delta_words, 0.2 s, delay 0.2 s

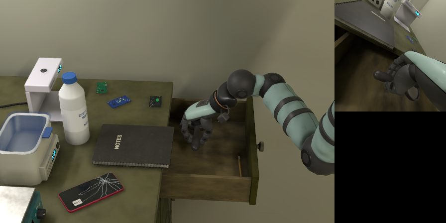R 73 960 1179, 0 100 0, -92 0 39, 20, tips 15 29 123, 22 62 124, 5 66 125, -12 43 55, -28 40 51. Camera 1774, -1 59 81, 100 1 0

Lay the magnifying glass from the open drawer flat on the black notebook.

R up 4 near 1 tipaway 0 close 15t501526490i499489497m500485493r500500500l500500501
